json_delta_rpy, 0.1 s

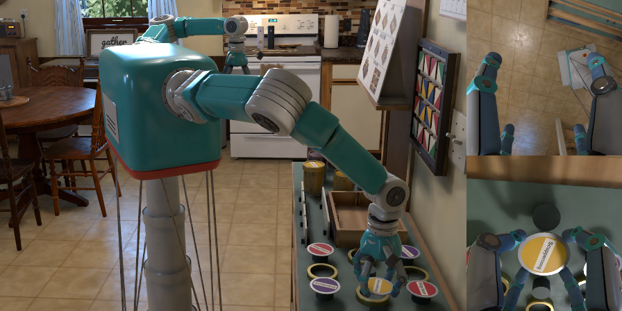R 288 -632 71, 0 0 -100, -35 94 0, 63, tips 0 -38 123, 38 0 123, 0 38 123, -39 0 123. L 389 342 308, 0 0 -100, 53 -85 0, 126, tips 0 73 123, 73 0 123, 0 -73 123, -73 0 123. Base. Camera -350 -1399 687, 36 87 -32, 92 -39 -2

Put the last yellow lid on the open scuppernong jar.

{"right": {"position": {"x": 12.8, "y": 21.2, "z": 6.1}, "rotation": {"roll": 0.0, "pitch": 0.0, "yaw": 6.6}, "grip": 0.48}}
